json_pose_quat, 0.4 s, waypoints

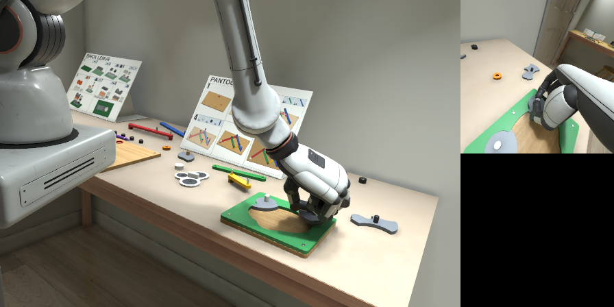R 264 -540 30, 32 -6 -94, -5 -100 4, 0, tips 25 52 154, 26 80 156, 9 64 89, -14 60 80, -31 60 72. Base. Camera -452 -453 369, 94 15 -30, 19 -98 9
{"arm": {"position": [0.264, -0.540, 0.030], "rotation": [0.025, 0.986, -0.020, 0.165], "gripper": 0.000, "thumb": [0.025, 0.052, 0.154], "index": [0.026, 0.080, 0.156], "middle": [0.009, 0.064, 0.089], "ring": [-0.014, 0.060, 0.080], "little": [-0.031, 0.060, 0.072]}, "base": [0.000, 0.000, 0.000]}

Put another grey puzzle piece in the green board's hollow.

{"arm": {"position": [0.265, -0.540, 0.035], "thumb": [0.025, 0.056, 0.152], "index": [0.027, 0.075, 0.154], "ring": [-0.014, 0.061, 0.080]}}
